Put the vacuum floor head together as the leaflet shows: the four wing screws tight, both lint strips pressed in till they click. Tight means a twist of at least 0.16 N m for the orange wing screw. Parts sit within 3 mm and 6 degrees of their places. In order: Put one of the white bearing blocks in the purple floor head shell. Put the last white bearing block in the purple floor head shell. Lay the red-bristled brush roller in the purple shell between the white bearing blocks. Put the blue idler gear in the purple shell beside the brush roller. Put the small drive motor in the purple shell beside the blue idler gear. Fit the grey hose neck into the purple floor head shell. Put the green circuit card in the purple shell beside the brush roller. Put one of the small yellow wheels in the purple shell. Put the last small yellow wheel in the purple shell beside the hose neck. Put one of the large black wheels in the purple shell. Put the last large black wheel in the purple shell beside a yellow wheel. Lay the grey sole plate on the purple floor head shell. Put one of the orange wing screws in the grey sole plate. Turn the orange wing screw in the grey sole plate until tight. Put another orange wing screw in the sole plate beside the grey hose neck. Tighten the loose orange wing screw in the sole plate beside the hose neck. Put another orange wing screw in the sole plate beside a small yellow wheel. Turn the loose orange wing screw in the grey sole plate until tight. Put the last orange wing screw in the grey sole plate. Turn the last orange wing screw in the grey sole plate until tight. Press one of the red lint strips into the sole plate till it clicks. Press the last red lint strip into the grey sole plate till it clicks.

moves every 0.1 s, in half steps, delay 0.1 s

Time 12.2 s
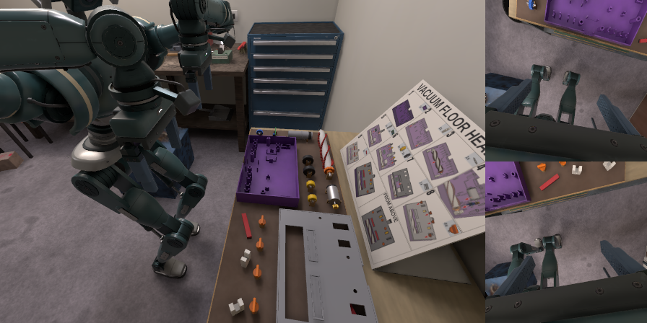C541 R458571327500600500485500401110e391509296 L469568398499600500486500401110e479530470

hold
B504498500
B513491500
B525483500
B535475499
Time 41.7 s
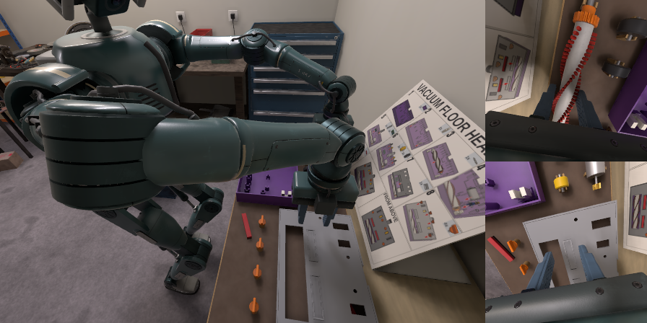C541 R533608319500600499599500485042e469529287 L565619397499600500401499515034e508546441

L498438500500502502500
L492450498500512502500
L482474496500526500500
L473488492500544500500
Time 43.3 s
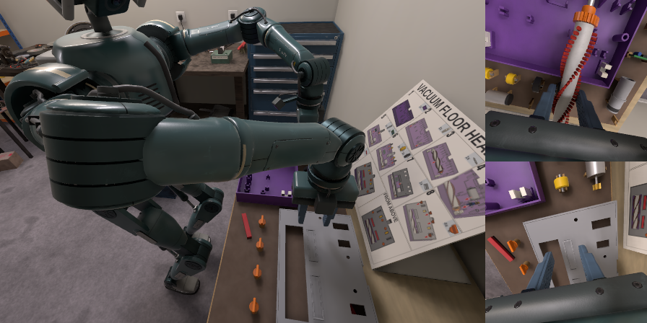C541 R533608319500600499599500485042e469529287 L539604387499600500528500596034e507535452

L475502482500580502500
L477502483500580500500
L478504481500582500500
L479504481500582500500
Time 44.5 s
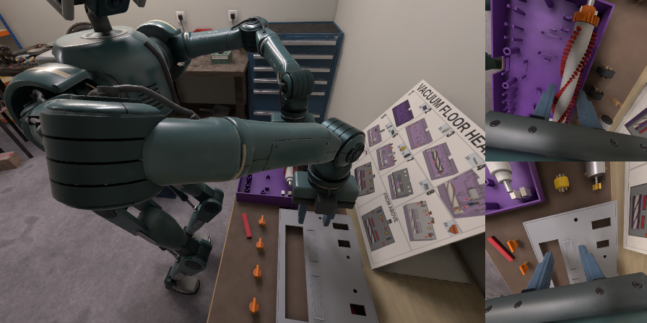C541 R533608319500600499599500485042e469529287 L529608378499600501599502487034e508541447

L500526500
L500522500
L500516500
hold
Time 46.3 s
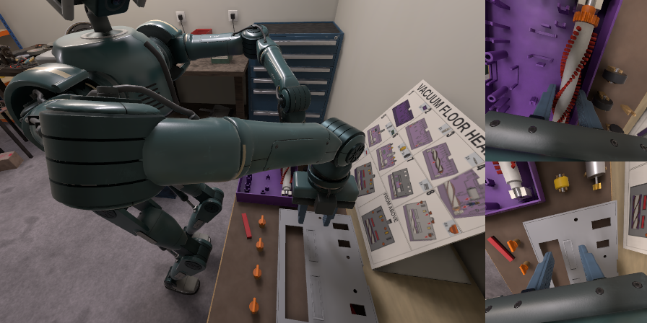C541 R533608319500600499599500485042e469529287 L529618378499600500599501485034e508546447

L500512500
hold
L500502500
hold
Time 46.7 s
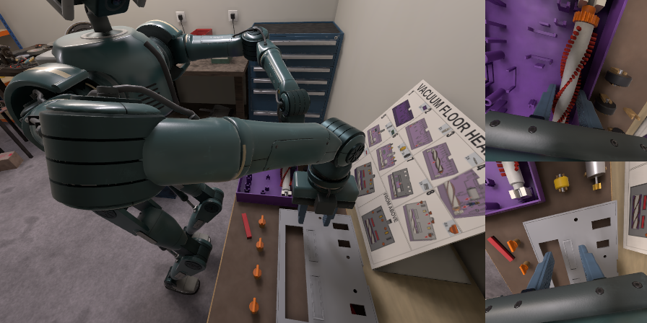C541 R533608319500600499599500485042e469529287 L529620378499600500599501485034e508547447

hold
L500500500500500500514
L500500500500500500504
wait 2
L500496500
L500488500e500488500
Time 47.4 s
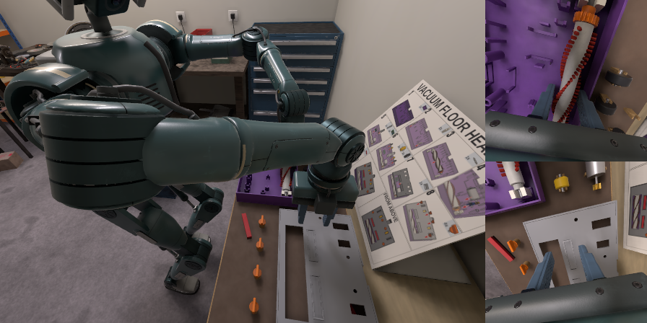C541 R533608319500600499599500485042e469529287 L529620378499600500599501485038e508547447

L500476500e499482504
L500464500e497474503
L499460504500502500500e498480510
L495464515500514500500e498478520
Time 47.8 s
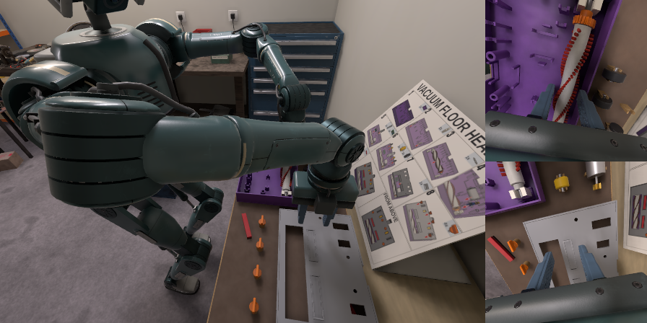C541 R533609319500600499599500485042e469529287 L529614378499600500599501485038e508542448

L489474530500526500483e499482533
L484486546500540500500
L480488557500552500500
L475490568500562500500
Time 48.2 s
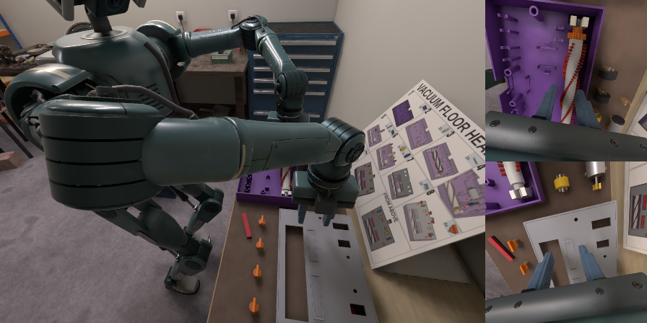C541 R533608319500600499599500485042e469529287 L526609385499600500593501463022e507539458

L474490574500566500500
L473494576502568500500
L471498576502568502500
L471500576502570502500
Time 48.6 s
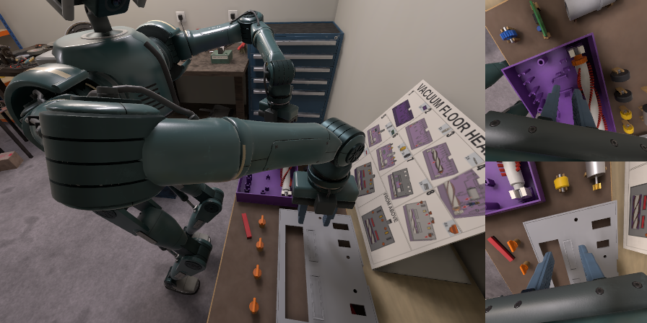C541 R533608319500600499599500485042e469529287 L522607399500600500569500428021e505539470

L473502576500568500500
L473504576500568500500
L474506572502566500500e465498568
L478510563502558500500
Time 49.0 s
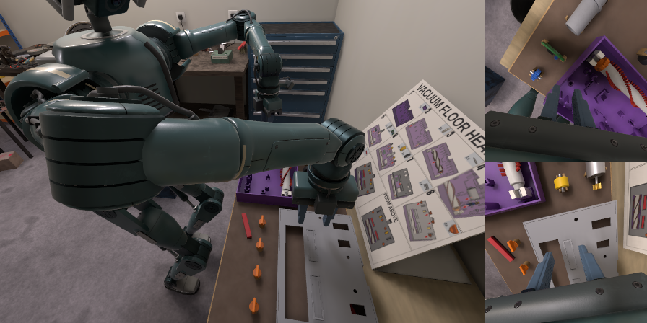C541 R533608319500600499599500485042e469529287 L515608417499600500519500402021e497540490

L483512552502546500500
L485516540502536502500
L491516525500524500500
L496510511500510500500
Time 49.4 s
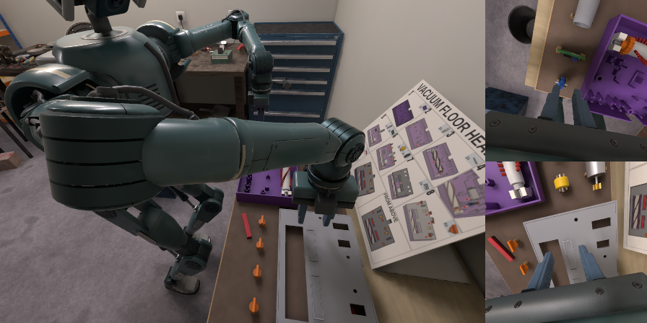C541 R533608319500600499599500485042e469529287 L511611427499600500487500401021e492542498

hold
hold
R511492515 L502514500500500500500
R524482532 L502526500
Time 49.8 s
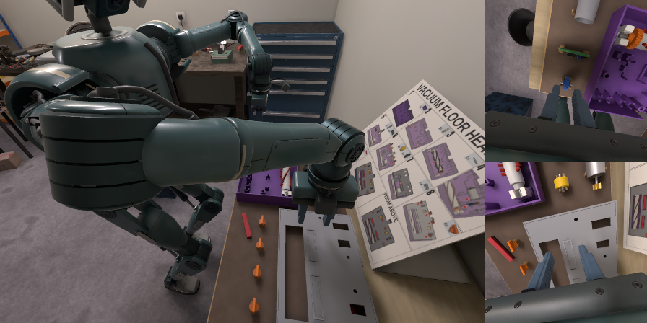C541 R533608319500600499599500485042e469529287 L511611428499600500485500401021e492542498

R539484549 L500528500
R550494562 L500522500
R562504575 L500516500
R566510582500502500500 L500512500500500500478
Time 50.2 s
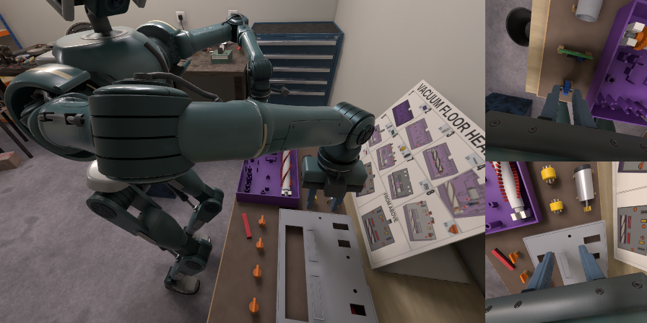C541 R542606330500600499599500485042e479530300 L511617428499600500485500401021e493544498

R560516574
R550520564 L500502500
R535526544
R526528530
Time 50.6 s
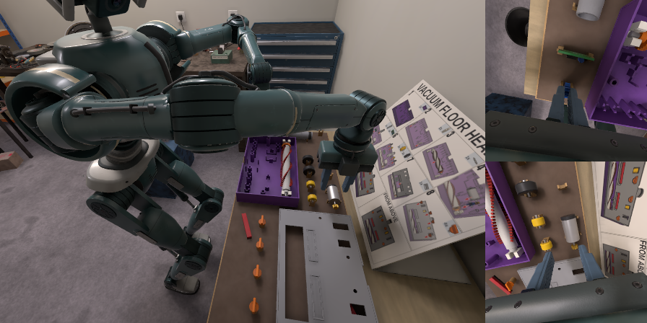C541 R553609343500600499599500484042e487536313 L511618428499600500485500401007e493545497

R514518513
R505506505
hold
hold
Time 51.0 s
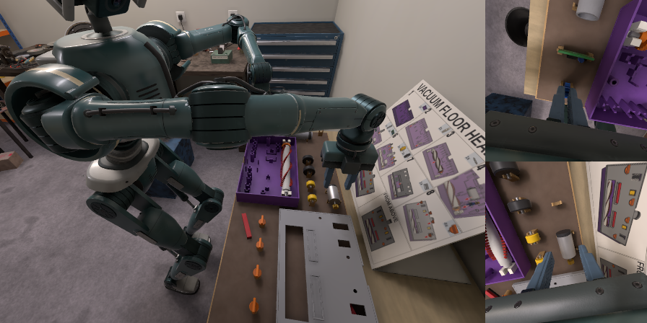C541 R557612348500600499599499484042e489540319 L511618428499600500485500401007e493545498

L500486500
L500470500
L500450500
L502440498
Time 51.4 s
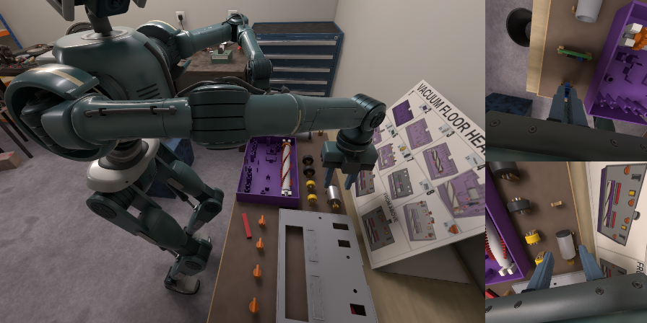C541 R557612348500600499599499484042e489540319 L511614428499600500485500401007e492544498

L509450486
L519470469e519478469
L529484451
L538490437
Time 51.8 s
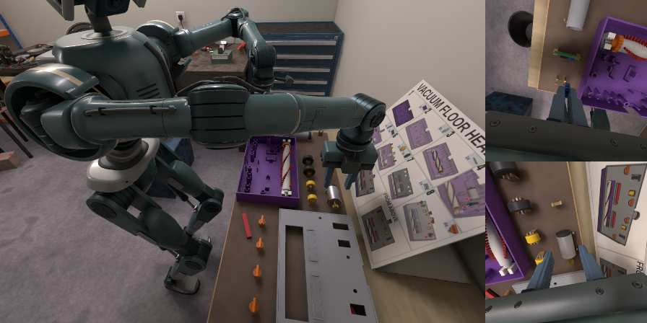C541 R557612348501600499599499484042e489540319 L515604422499600500485500401007e495538493

L541496431
L543498432
L535504442
L526508454
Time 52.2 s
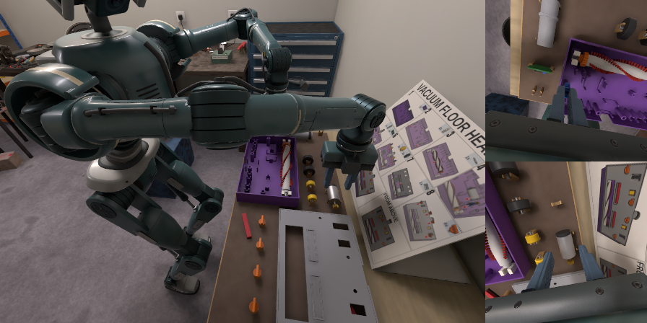C541 R557612348500600499599499484042e489540319 L523604408498600501485500401007e503538478

L518514473
L511520486
L505530495
L500538498
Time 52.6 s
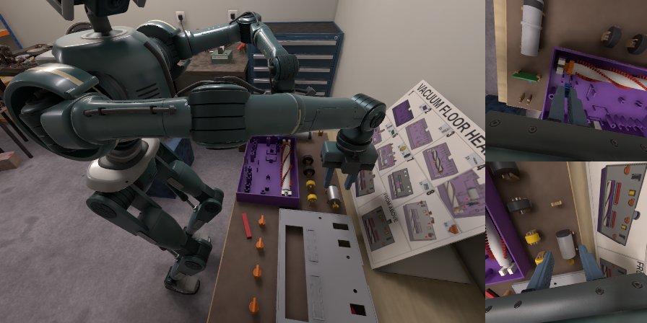C541 R557612348500600499599499484042e489540319 L526608404499600500485500401007e504541474

L500532500
L500522500
L500510500
hold
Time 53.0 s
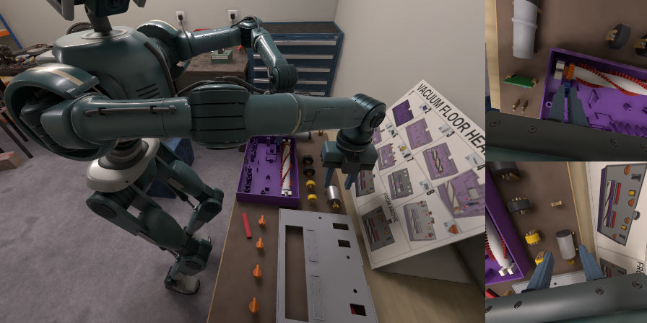C541 R557612348500600499599499484042e489540319 L526613404499600500485500401007e505543474

hold
L500500500
hold
L500502500
L500504500500498500500
L500506500
L500508500
